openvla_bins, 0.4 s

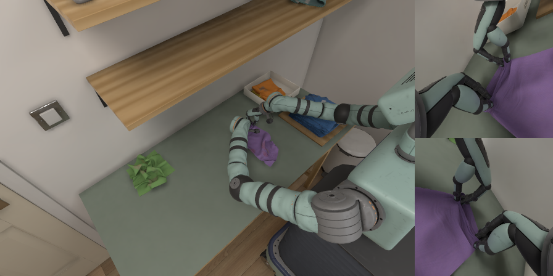R 227 -76 1224, 4 61 79, -90 -32 30, 0, tips 12 27 105, 20 40 105, 3 40 106. L 151 -24 1190, 8 59 80, 13 79 -60, 0, tips 13 -33 104, 18 -45 105, 4 -42 106. Base. Camera 1720, -7 -62 -78

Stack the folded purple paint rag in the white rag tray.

128 124 123 128 128 128 1 128 127 129 129 129 129 128 128 128 127 125 124 128 128 128 0 128 130 129 128 127 128 128 128 128 128 128 128
